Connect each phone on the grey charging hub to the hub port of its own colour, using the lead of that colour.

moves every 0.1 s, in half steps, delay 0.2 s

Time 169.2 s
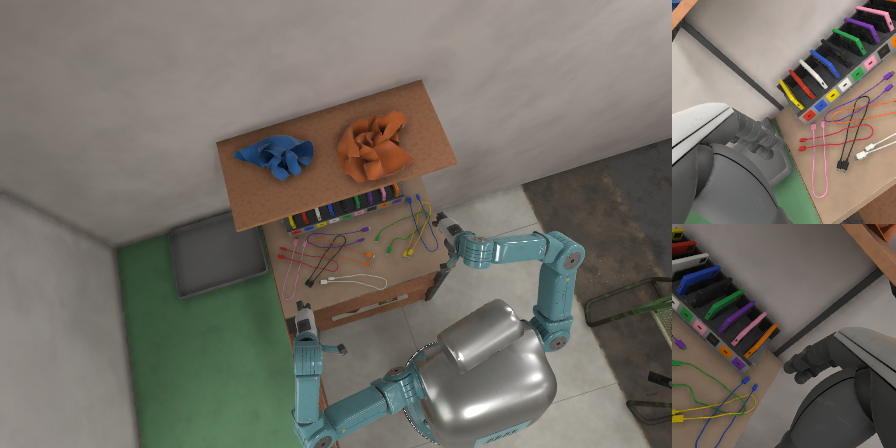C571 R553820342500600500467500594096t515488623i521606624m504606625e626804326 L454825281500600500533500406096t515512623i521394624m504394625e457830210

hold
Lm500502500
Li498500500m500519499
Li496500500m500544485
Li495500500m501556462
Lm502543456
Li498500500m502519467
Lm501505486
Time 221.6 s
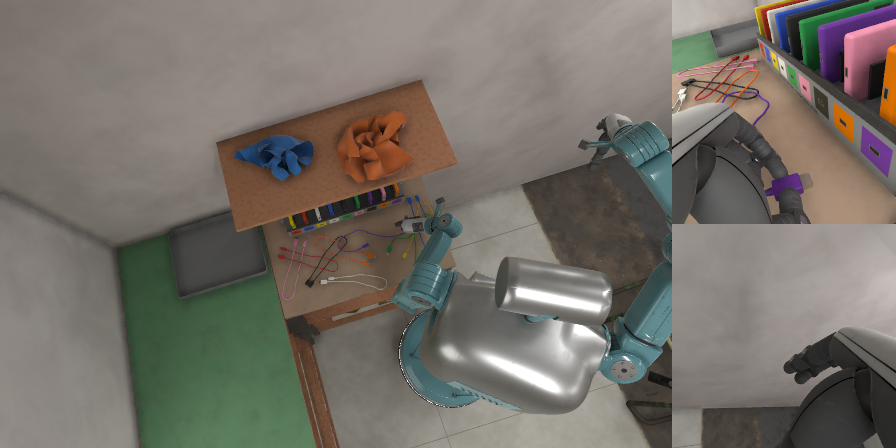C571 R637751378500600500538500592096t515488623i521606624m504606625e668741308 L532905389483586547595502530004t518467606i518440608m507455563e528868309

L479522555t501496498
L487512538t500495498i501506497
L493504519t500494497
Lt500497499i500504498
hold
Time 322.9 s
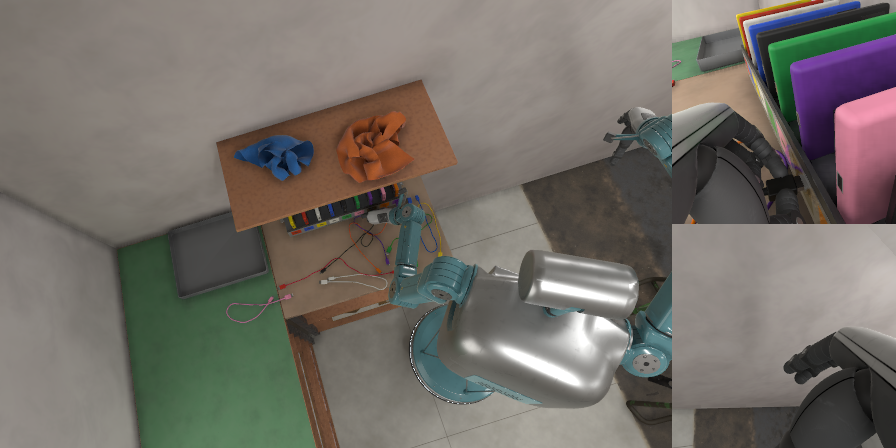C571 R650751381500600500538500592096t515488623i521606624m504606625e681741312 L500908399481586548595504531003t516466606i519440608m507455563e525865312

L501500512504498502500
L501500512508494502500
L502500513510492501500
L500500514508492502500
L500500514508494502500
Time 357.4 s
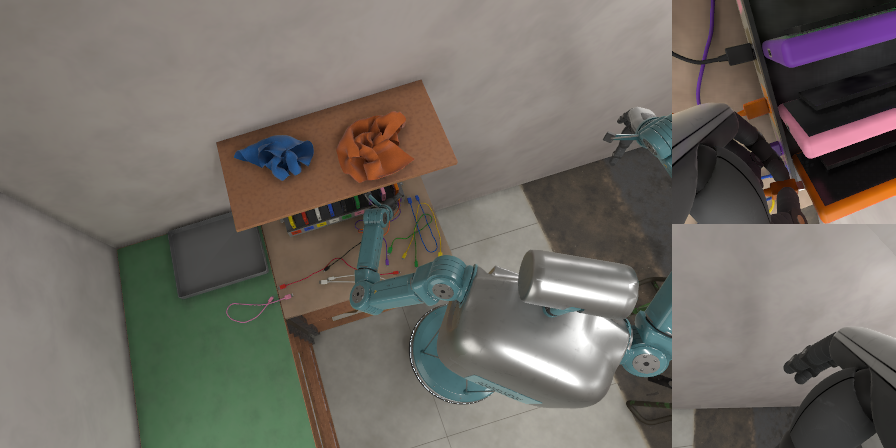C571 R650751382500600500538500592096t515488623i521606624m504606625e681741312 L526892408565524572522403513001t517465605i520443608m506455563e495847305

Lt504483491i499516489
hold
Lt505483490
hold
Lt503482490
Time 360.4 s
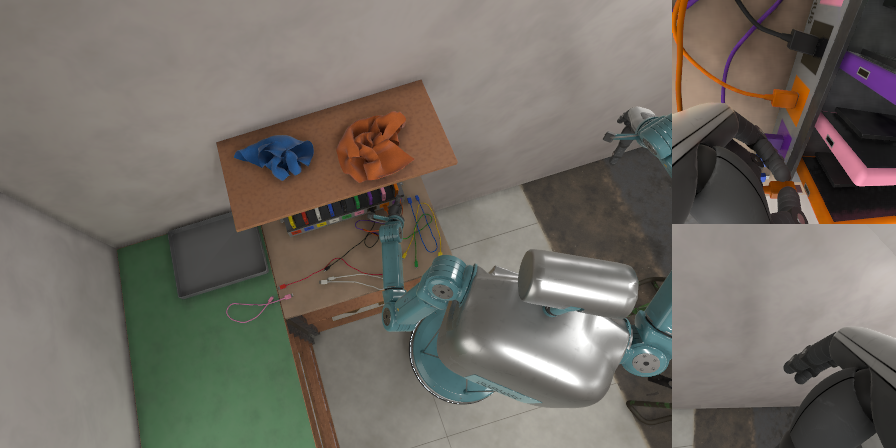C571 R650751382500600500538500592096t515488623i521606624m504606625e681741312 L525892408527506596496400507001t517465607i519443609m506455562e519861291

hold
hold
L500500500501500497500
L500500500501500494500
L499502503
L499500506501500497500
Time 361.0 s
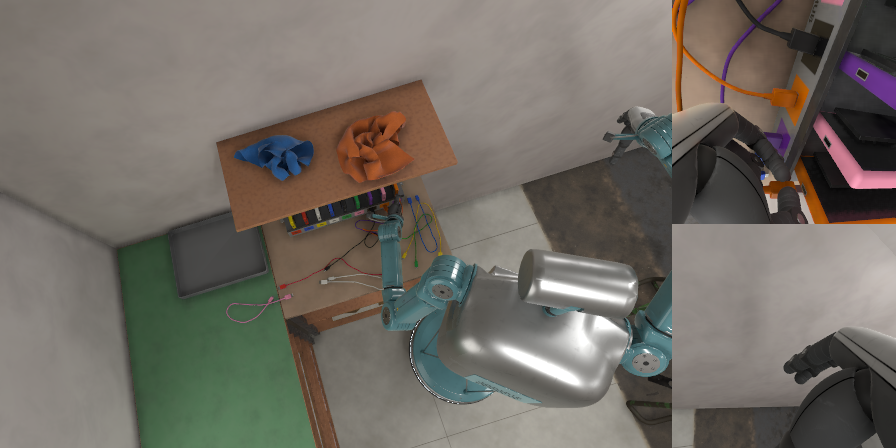C571 R650751382500600500538500592096t515488623i521606624m504606625e681741312 L525892408527506596494400507001t517465607i519443609m506455562e519861292

L498500508
L498498508e511506509
L497498509t502490495i502511494m500500501e518510509
Lt502488493i502513492e518510509
Lt503486493i502514491
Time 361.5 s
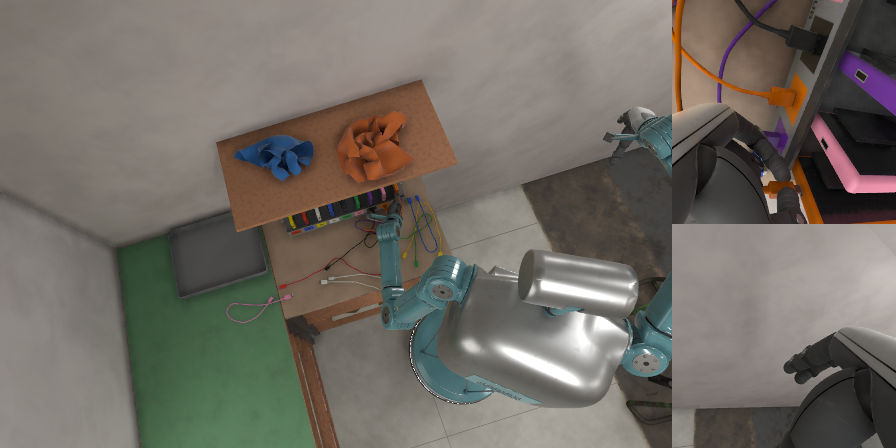C571 R650751382500600500538500592096t515488623i521606624m504606625e681741312 L525892409527505596492401507001t517465606i519442609m506455562e519861293

Lt503485492i501515490
Lt504483490i504517488
Lt504482490i504518488
hold
hold
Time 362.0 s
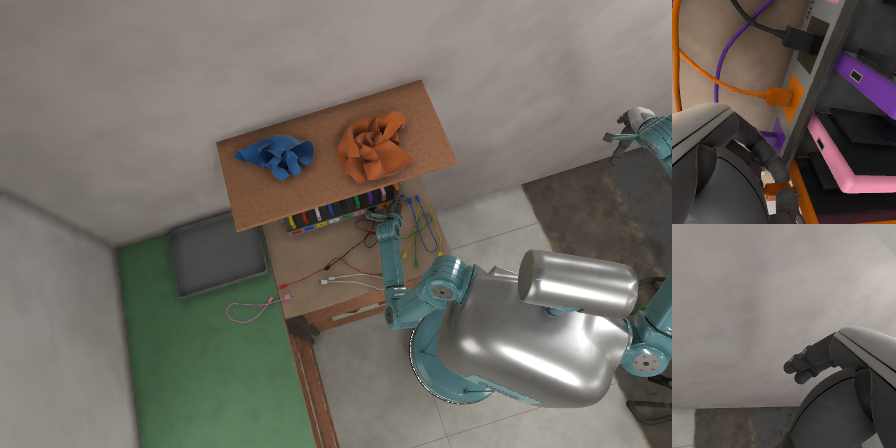C571 R650751382500600500538500592096t515488623i521606624m504606625e681741312 L524892409527505596492401507001t516465606i518442609m506455563e521863294

L502500499
L504500492
L504500488t504484491i503516489
L505500489t503488494i502513492m500500499
Lt503492496i501509494
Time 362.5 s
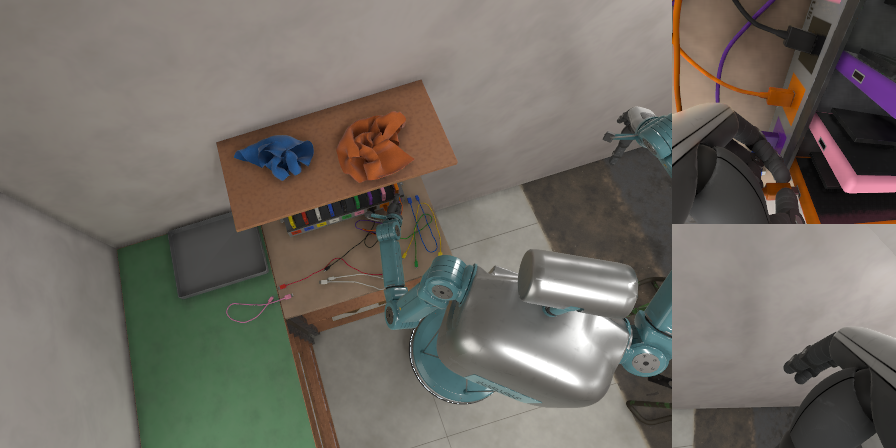C571 R650751382500600500538500592096t515488623i521606624m504606625e681741312 L525892408527505596492401507001t516465606i519443609m506455563e522863293

Lt502491496
hold
Lt502491496i502510494m500500501
hold
hold
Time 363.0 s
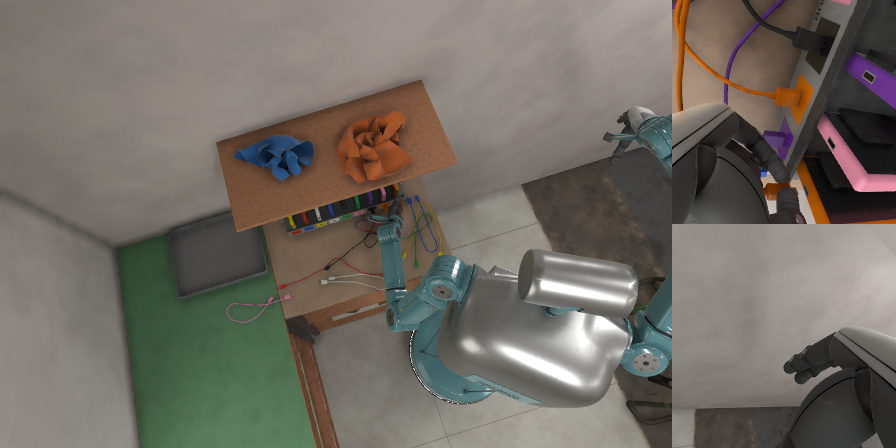C571 R650751382500600500538500592096t515488623i521606624m504606625e681741312 L525892407527505596492401507001t516465606i518442609m506455562e522863292

L498500501500496507500
L497498502500490514500
L499498503499488517500
L499498503499490517500
L498498504499494513500
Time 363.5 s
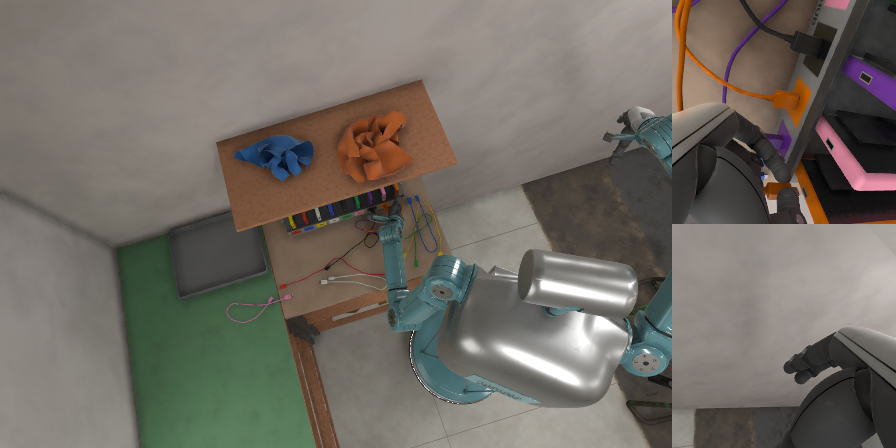C571 R650751382500600500538500592096t515488623i521606624m504606625e681741312 L525892407524506597497400507001t517465607i519443609m506454563e524863292

hold
L499500503
hold
hold
hold
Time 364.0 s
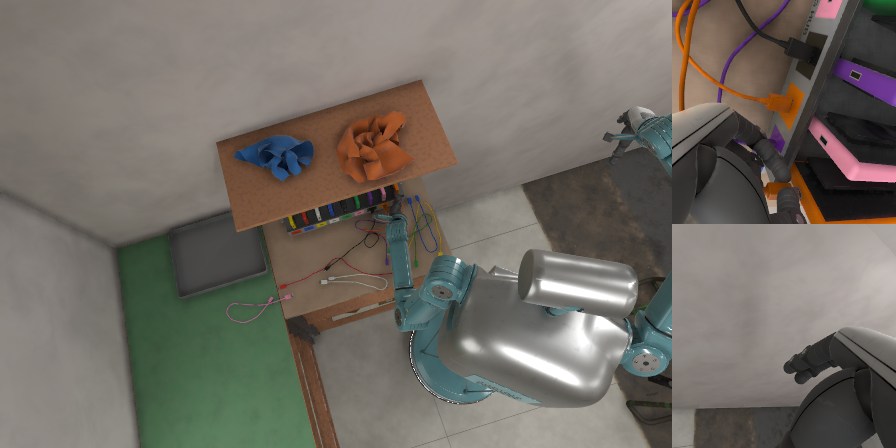C571 R650751382500600500538500592096t515488623i521606624m504606625e681741312 L524892408518508598505400508001t517465607i519443609m506454563e529865292

L501500502
L504502502
hold
hold
L501500502
hold
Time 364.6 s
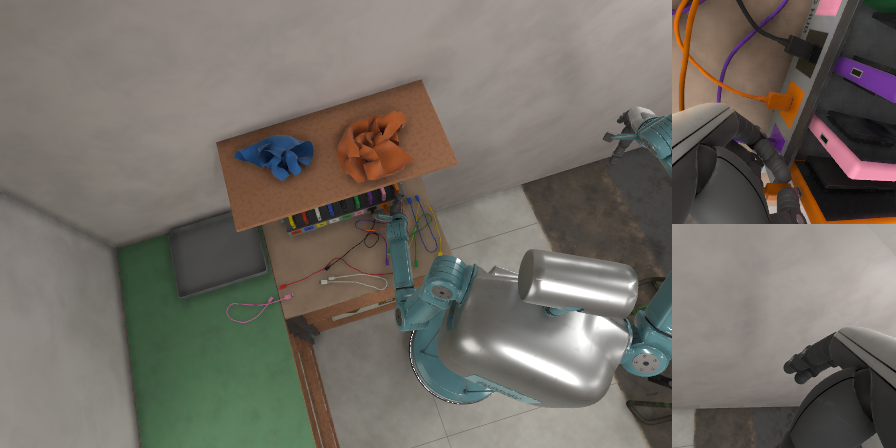C571 R650751382500600500538500592096t515488623i521606624m504606625e681741312 L525892408518508598505400508001t517465607i519443609m506454563e529865293

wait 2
L499500503
hold
L499500506
L499500506t502489494i501511493
L499500506t503487493i502513492
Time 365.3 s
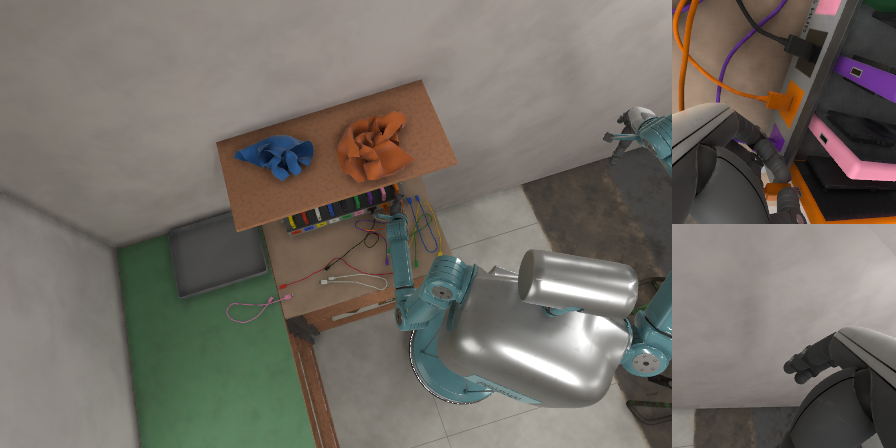C571 R650751382500600500538500592096t515488623i521606624m504606625e681741312 L525892409518508598505400508001t517465607i519443609m506454563e529865293

L498500508t503486492i503514491
Lt503484491i503516490
Lt503482490i504517489
Lt504481489i504518488
hold
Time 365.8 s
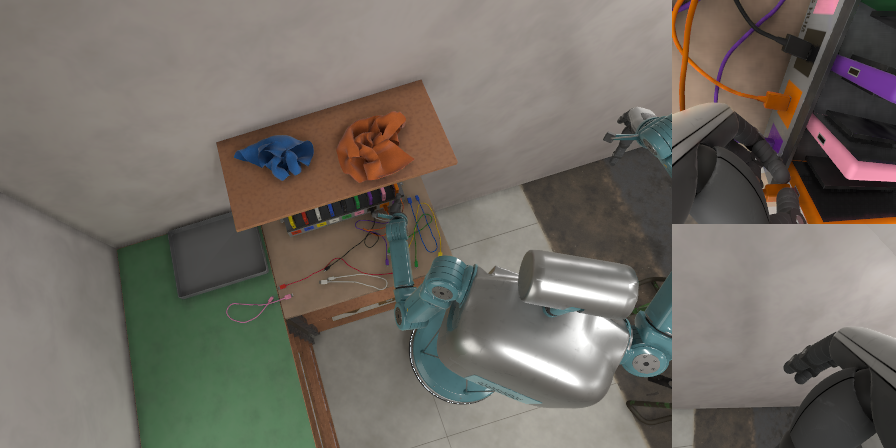C571 R650751382500600500538500592096t515488623i521606624m504606625e681741312 L525892409518509598505400508001t516465606i519443609m506454563e529865294

hold
L499500506501502494500
L499498506501504490500
L499500506499504488500
L499500506501504487500
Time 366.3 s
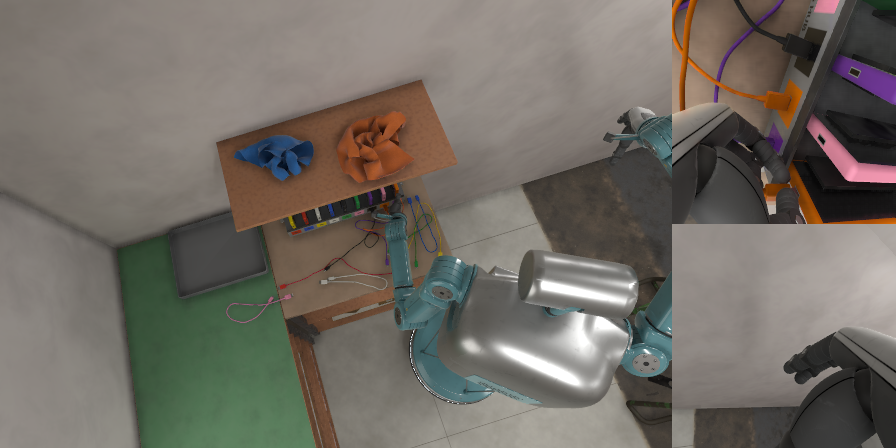C571 R650751382500600500538500592096t515488623i521606624m504606625e681741312 L524892409520508598503400507001t516465606i519443609m506454563e528865293

L499500506501504487500
L499498506501504490500
hold
L499498506501502497500
hold
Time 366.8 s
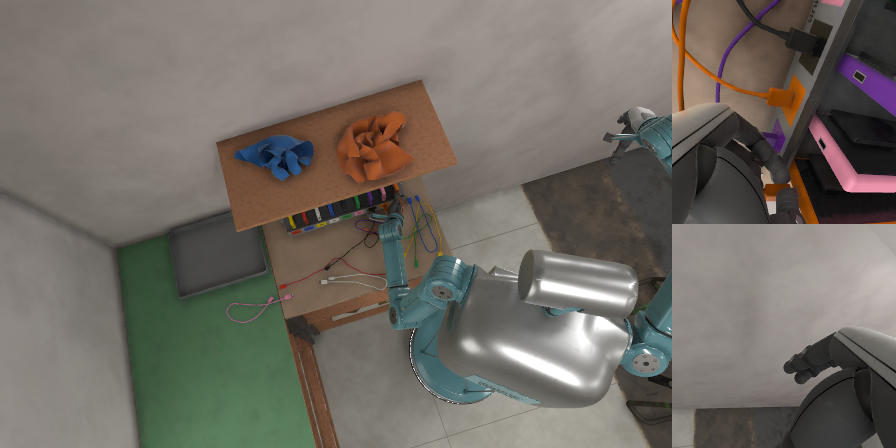C571 R650751382500600500538500592096t515488623i521606624m504606625e681741312 L524892409524506597493401507001t516465606i519443609m506454563e524864294

hold
L499498503
L500498500
hold
L499498503t503483490i503517489
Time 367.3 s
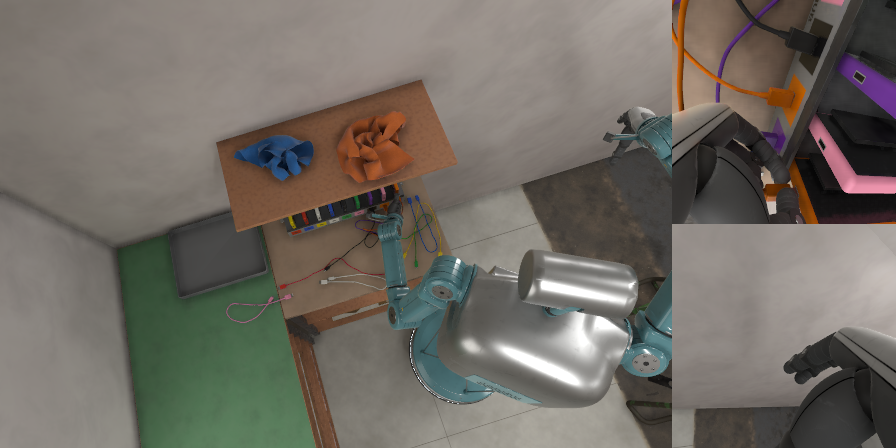C571 R650751382500600500538500592096t515488623i521606624m504606625e681741312 L524892409524505597493401507001t516465607i519443609m506454563e524864294

Lt503486492i503514491
L499498506t503487493i502513492
L497500507t503486492i502514491
Lt503484491i503516490
Lt504483490i501517488
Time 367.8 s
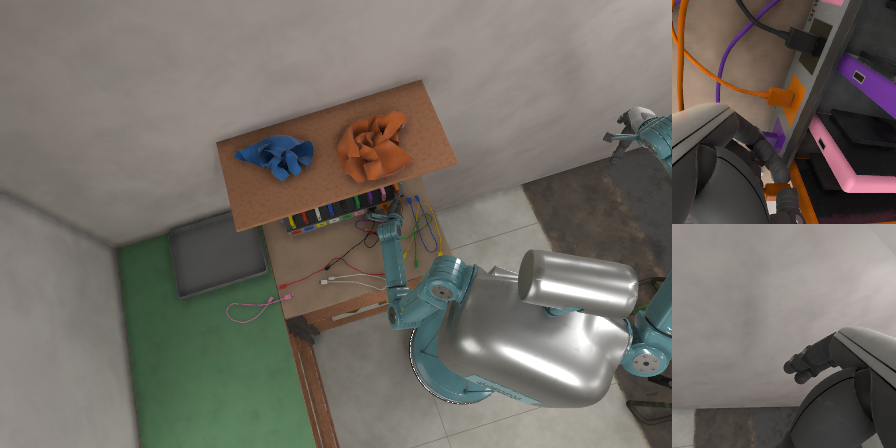C571 R650751382500600500538500592096t515488623i521606624m504606625e681741312 L524892409524505597493401507001t516464606i520443609m506454563e524863294

Li501518487
L501498504t504482490
hold
hold
L503498501
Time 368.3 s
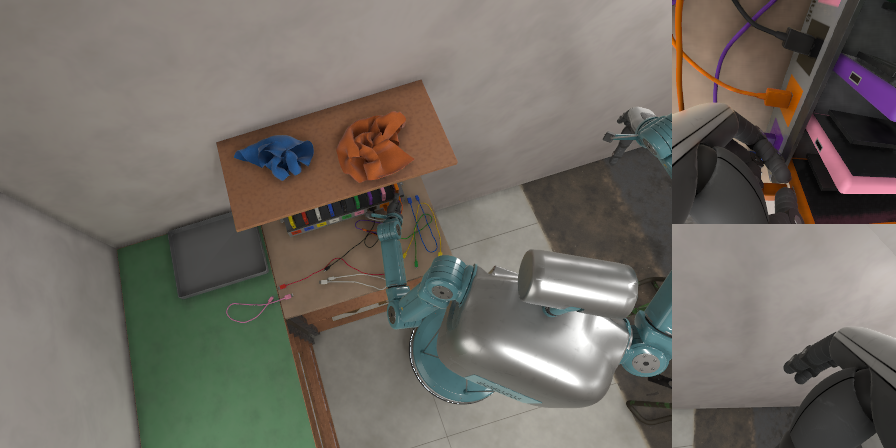C571 R650751382500600500538500592096t515488623i521606624m504606625e681741312 L524892409524505597493401507001t515464606i519442609m506454563e523864294

L503498498t505484491i503517489e497496495
L506500494t504485492i502516490e496496493
L504500492t504486493i502515491
L503502493t503488494i502513492
Lt502492496i500509494
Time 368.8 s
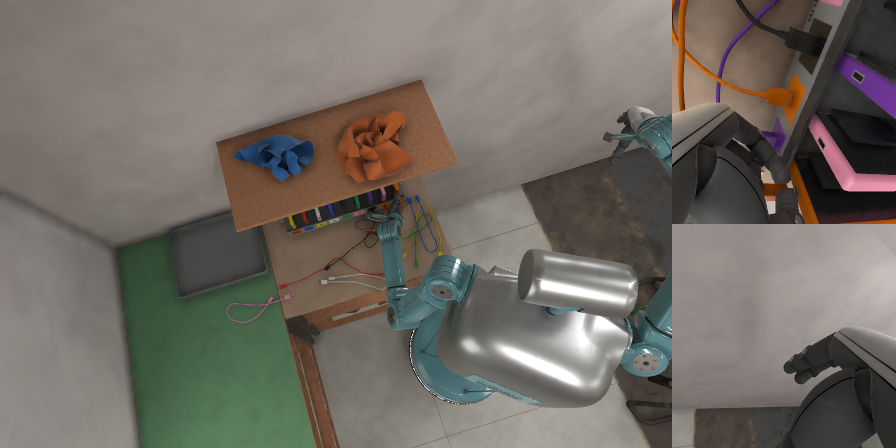C571 R650751382500600500538500592096t515488623i521606624m504606625e681741312 L525892408524505597493401507001t516464606i519443610m506454563e523863293

Lt501494497i498507495
hold
L500500500
hold
L501500497t502494497
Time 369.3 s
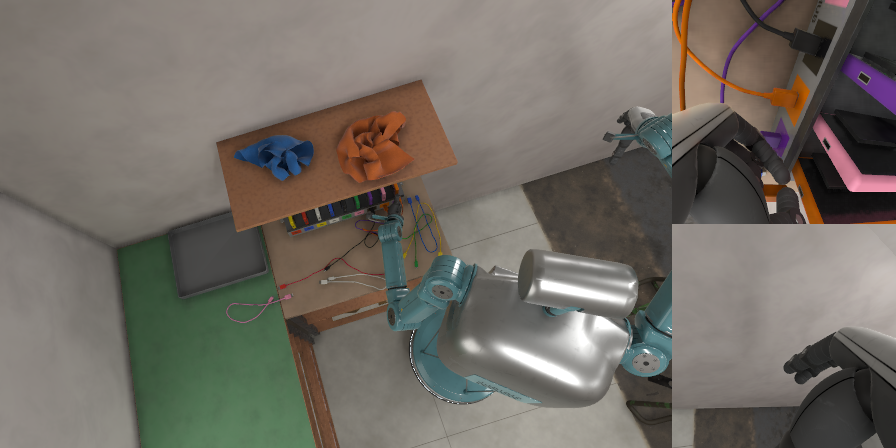C571 R650751382500600500538500592096t515488623i521606624m504606625e681741312 L525892408524505597493401507001t516465607i518442610m506454563e523863292

L502500492
L504500485
L507498478498502501500i501507496
L507498474492508510500
L507500474483516521500
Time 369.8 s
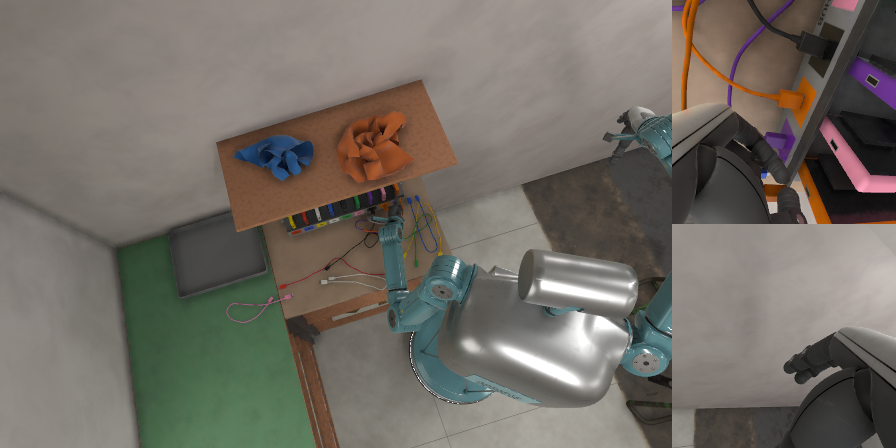C571 R650751382500600500538500592096t515488623i521606624m504606625e681741312 L526892405525506597493401508001t517465607i518443609m506454563e524862290

L508498476475526531500t501494498
L507498474471532539500e471494522
L507498474471534546500t501494497e470494527
L509496474471536551500e461488531
L507498474472536552500t501494497e453482534
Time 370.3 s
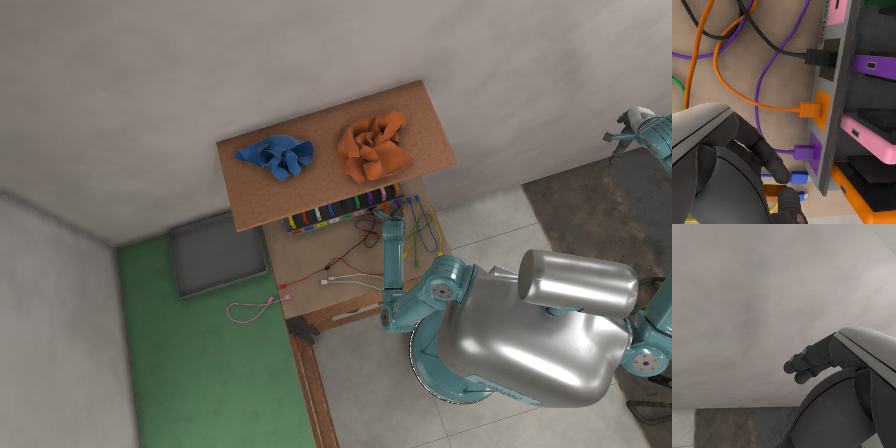C571 R650751382500600500538500592096t515488623i521606624m504606625e681741312 L528892398540535585526407526001t517465607i518443609m506454563e517860292

L506502477477534552500e457482536
L505510479481534554500e461482536
L506516484484534554500m500501501e467484537
L504520485486534555500
L503522486489532556500t501493497i502508496
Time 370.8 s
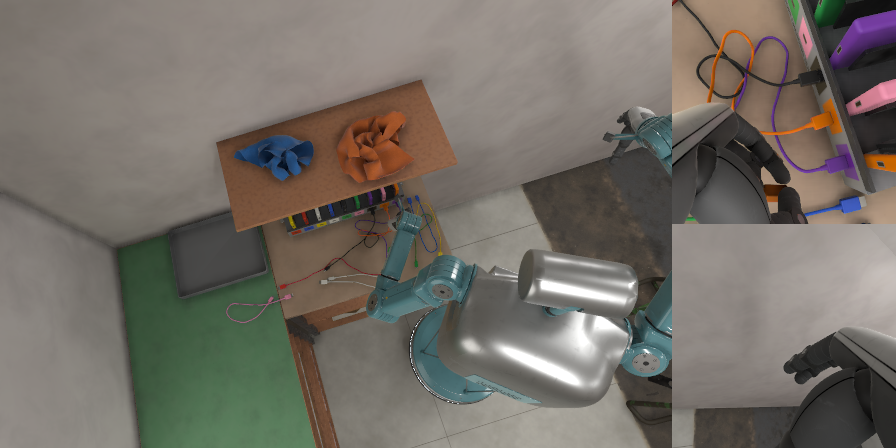C571 R650751382500600500538500592096t515488623i521606624m504606625e681741312 L529894391538567564570434528001t517465607i518443609m506455563e508857299

L503524486493532558500t501494497i501507496
L503524486497532557500t501493497m500499499
L504526488498530552500t501492496i501508495e493494522
L503530491501526545500t501491496i502509495e498498518
L502540496502518532500t501490495i502510494e506504513
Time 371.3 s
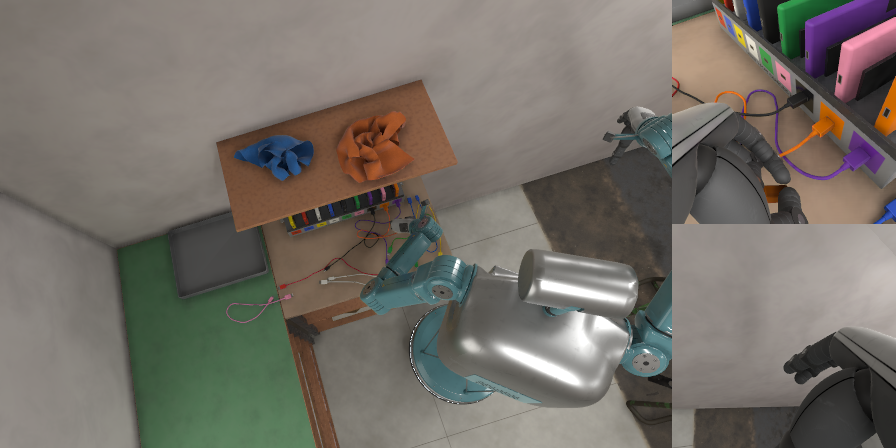C571 R650751382500600500538500592096t515488623i521606624m504606625e681741312 L529901387515585550598480506001t517465607i518443609m506455563e503854307

L501550502502510518500t501491496i502509495
L501548504t501492496i501508495
L499538503t501494497i501506496
L500526500
L500518500i501506497m500501501
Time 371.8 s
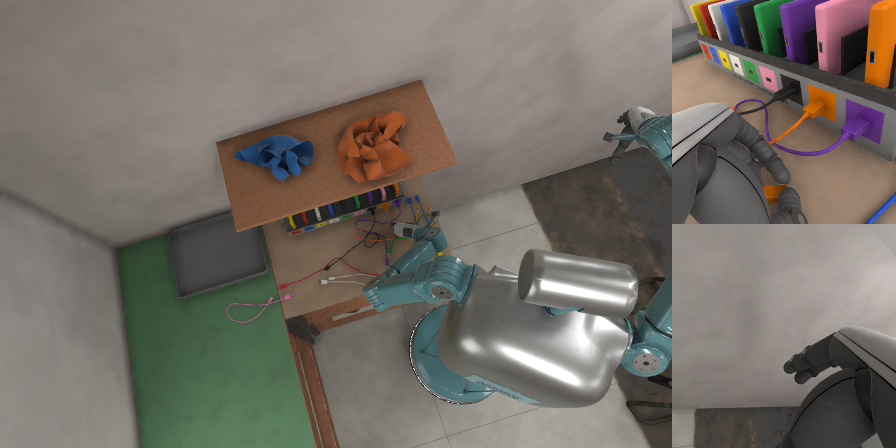C571 R650751382500600500538500592096t515488623i521606624m504606625e681741312 L529912387503586550600500494001t517465607i518443609m506454563e505855310

L500510500
Lt501493497
Lt501492496i502508496
Lt501491496m500500499
L500504500t501490495i502509495
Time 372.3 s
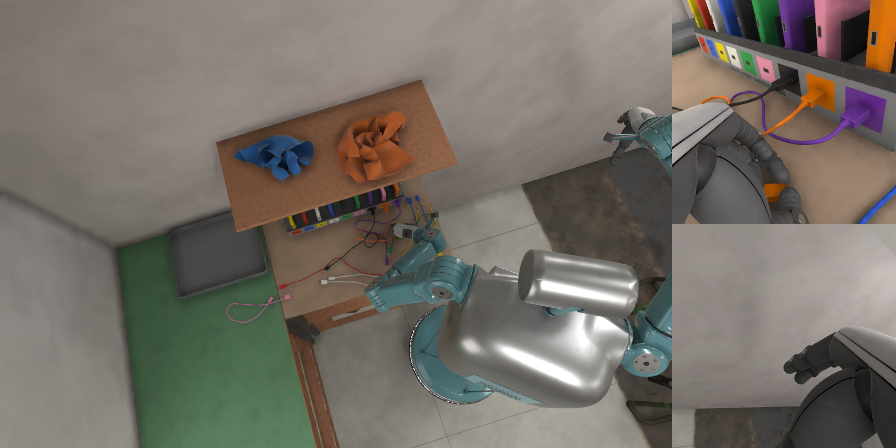C571 R650751382500600500538500592096t515488623i521606624m504606625e681741312 L529915387503586550600500494001t518465607i518443609m506455563e506856309

Lt500489494i501510494
Lt500493496i501507496
L500506500t500498499i500502499
L501504497t501501500i501499500m500500501
L501496494t500502500i500498500
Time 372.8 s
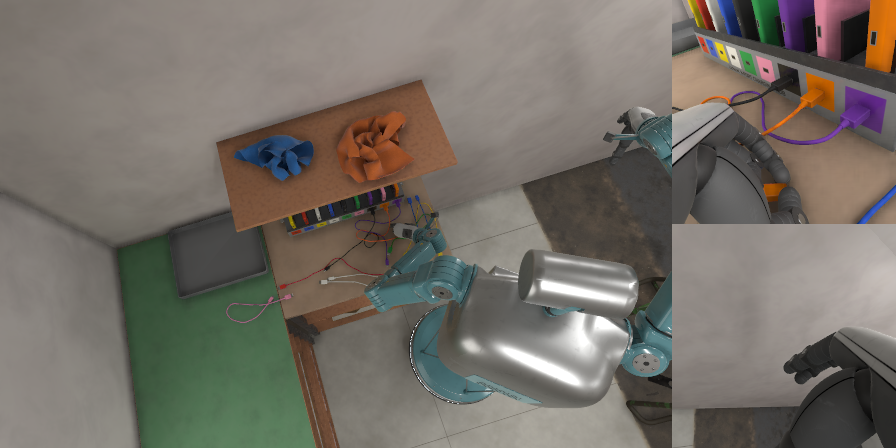C571 R650751382500600500538500592096t515488623i521606624m504606625e681741312 L529915387503586550600500494001t518465607i519443609m506455563e506856309

L499488491t500503501i500497500
L498482489t500503500i500497500
L501480490i499496500m500501505
Lt499501499i499497499m500501507
Lm500501507
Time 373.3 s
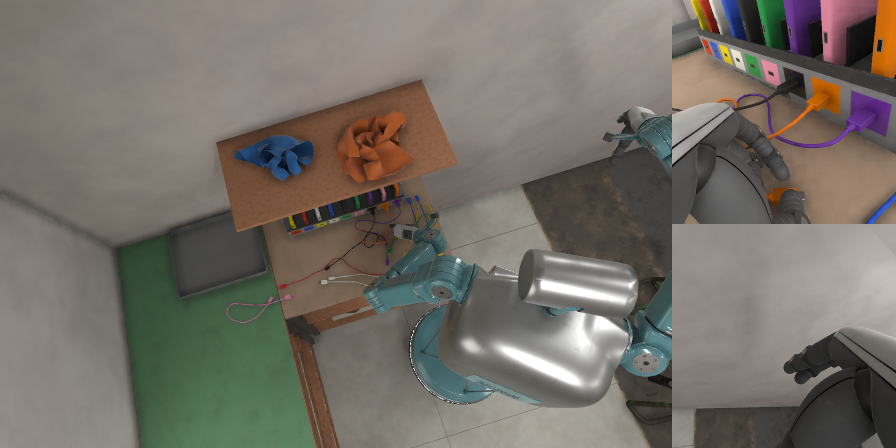C571 R650751382500600500538500592096t515488623i521606624m504606625e681741312 L529912385503586550600500494005t518468607i519440609m506455564e505856308

Lm500500506
hold
Li500501500m500500503
L499500498i499500500
L498500494500508500500e484488501
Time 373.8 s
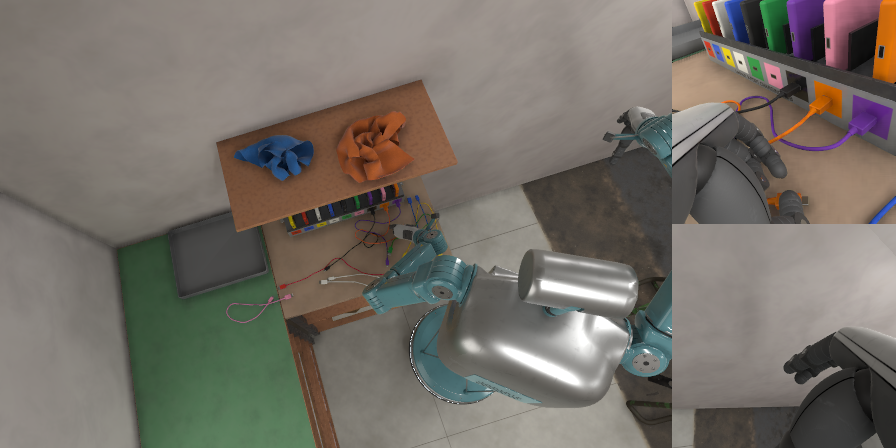C571 R650751382500600500538500592096t515488623i521606624m504606625e681741312 L529912385503586550600500494006t517468606i518437608m506457573e505855308

L498500489500516500500
L498504489500520500500
L499510491500520500500
L501516502500512500500
L501520509
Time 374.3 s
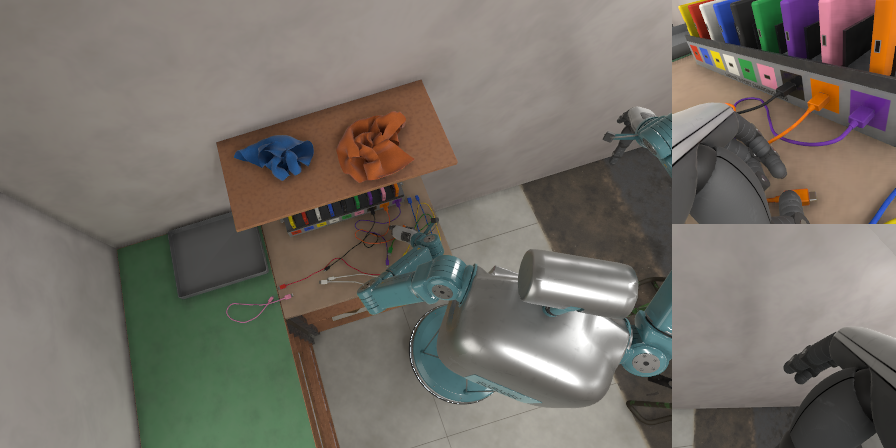C571 R650751382500600500538500592096t515488623i521606624m504606625e681741312 L529912383508586550599500483006t517468606i518437608m507457574e501852307

L503518512
L502514511t500498500i500502500
L501510504t500495500i501505500
hold
L500508500i501505500
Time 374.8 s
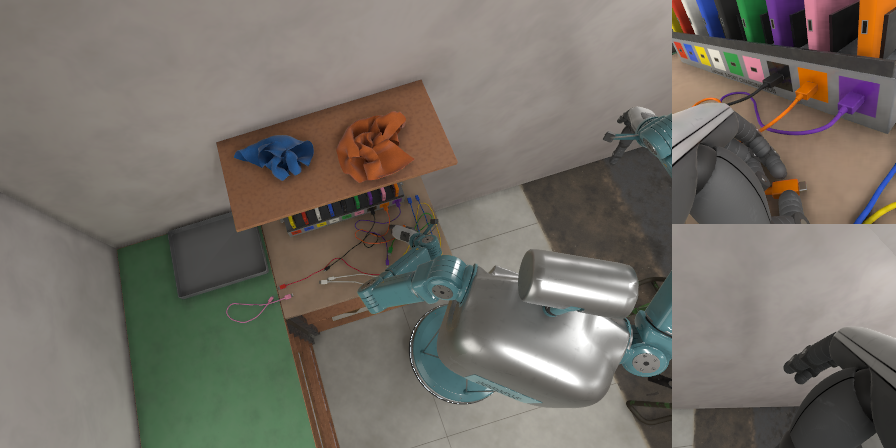C571 R650751382500600500538500592096t515488623i521606624m504606625e681741312 L529916385510586549598500480005t518468606i518438608m507457574e501852307

Lt500502500i500501500
L500510500t500499498i500503498m500500498
Lt501495497i501506496m500500497
Lt500493497i501506497m500500497
Li501507498m500500497
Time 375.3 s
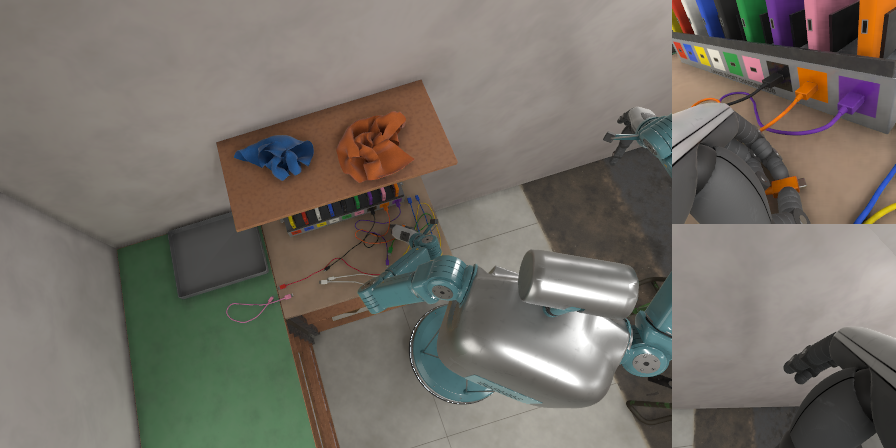C571 R650751382500600500538500592096t515488623i521606624m504606625e681741312 L529916385510586550598500480001t518466605i519442607m507457573e501852307

Lt500493498m500500497
Lm500500497
Lt500492497m500500497
hold
Lm500500497
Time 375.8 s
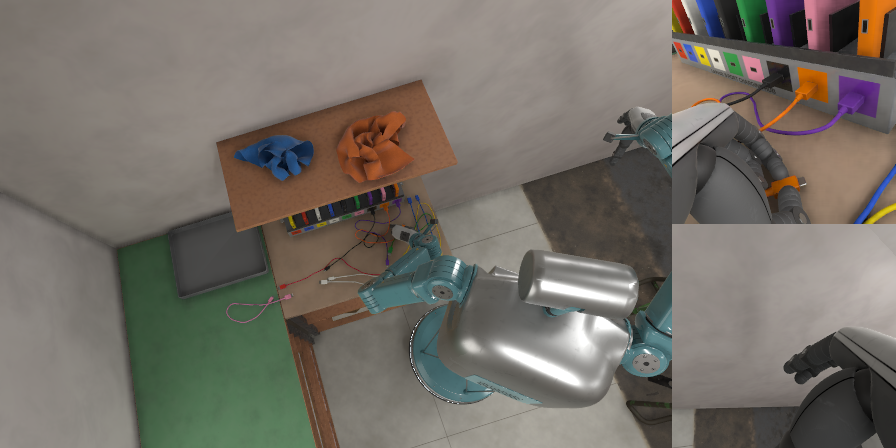C571 R650751382500600500538500592096t515488623i521606624m504606625e681741312 L529916385510586550598500480001t519465605i519442607m507457567e501853307

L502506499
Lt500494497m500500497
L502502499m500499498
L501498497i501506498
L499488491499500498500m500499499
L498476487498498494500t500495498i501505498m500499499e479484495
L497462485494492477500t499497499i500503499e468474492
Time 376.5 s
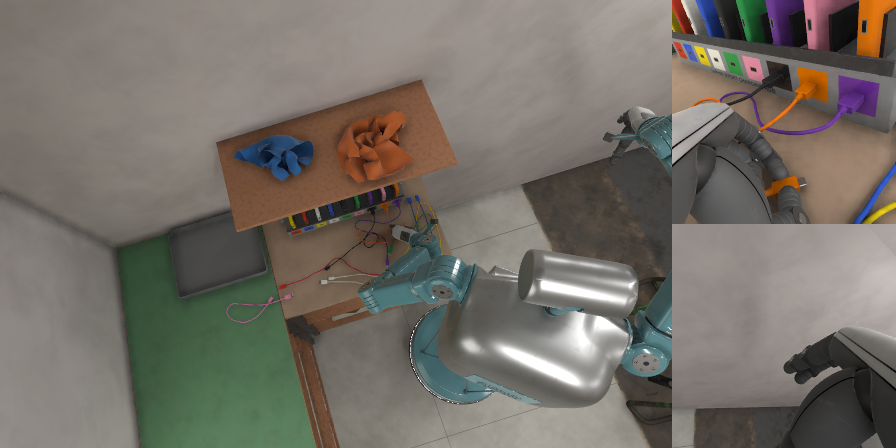C571 R650751382500600500538500592096t515488623i521606624m504606625e681741312 L529916384510587549598500480001t518465606i519442608m507456564e501852307

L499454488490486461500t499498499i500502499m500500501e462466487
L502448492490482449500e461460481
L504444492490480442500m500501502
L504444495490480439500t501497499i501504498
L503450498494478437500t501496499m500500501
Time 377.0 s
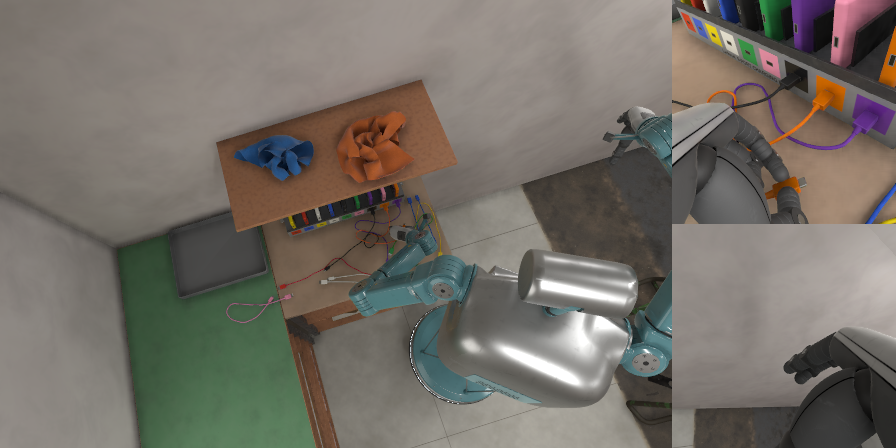C571 R650751382500600500538500592096t515488623i521606624m504606625e681741312 L530906381527584546596475489001t517465606i518442608m507455564e493845304

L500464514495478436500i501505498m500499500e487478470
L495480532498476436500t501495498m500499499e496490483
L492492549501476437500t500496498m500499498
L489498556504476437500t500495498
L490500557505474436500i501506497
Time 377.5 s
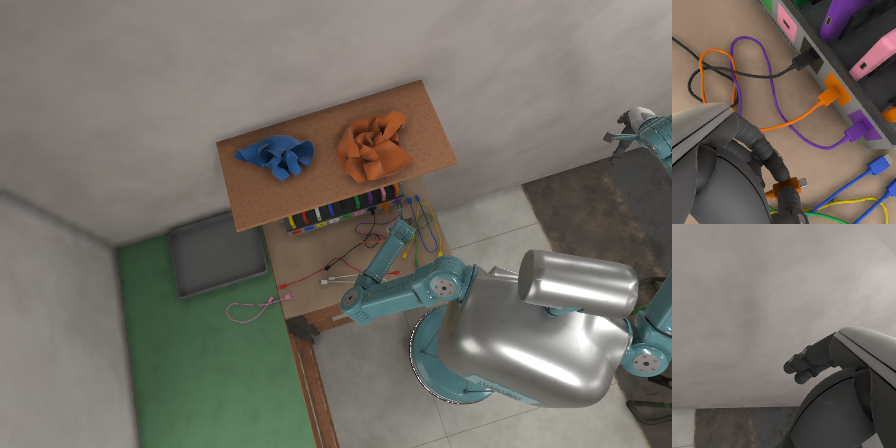C571 R650751382500600500538500592096t515488623i521606624m504606625e681741312 L531894384560561551567426509001t518465606i519442608m507455565e488839297

L489500556506474438500t501494497
L490500553509476446500i501506496
L490500550510480454500t501493497i501507496
L493500536507488471500
L494500523503494486500
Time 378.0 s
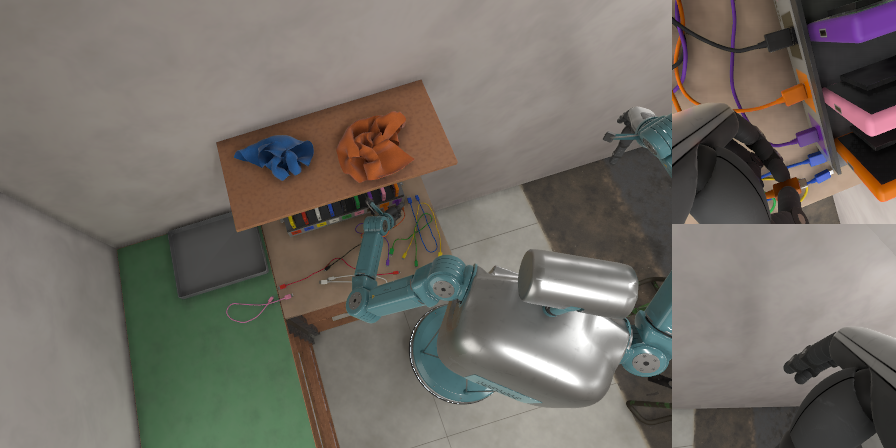C571 R650751382500600500538500592096t515488623i521606624m504606625e681741312 L529892399570521569516402513001t518465606i519442608m507455563e493845298

L498500511t500494497i501506497
Lt500496498i500504498
Lt500497499i500503499m500501501
Lm500501502
Li501503498
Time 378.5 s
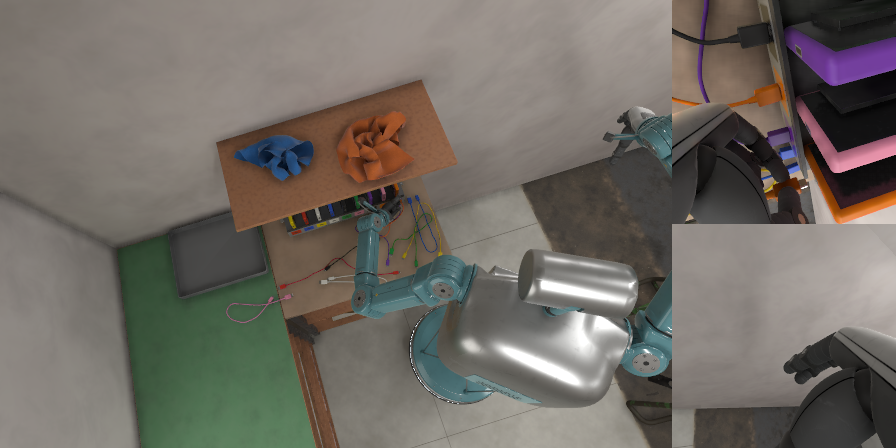C571 R650751382500600500538500592096t515488623i521606624m504606625e681741312 L527892405568509573501401510001t518465606i518442608m507455563e496848301

Lm500500502
hold
L499500503500496500500
L496500505499490498500
L496500505499490498500
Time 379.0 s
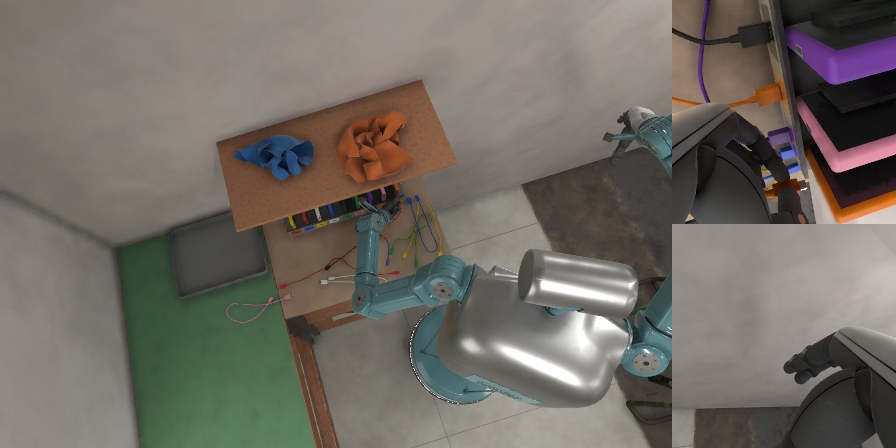C571 R650751382500600500538500592096t515488623i521606624m504606625e681741312 L527892405568509573502401510001t518465606i519442608m507456565e496848301

L496500505499494498500
L499500506
L499500503500498500500
hold
hold
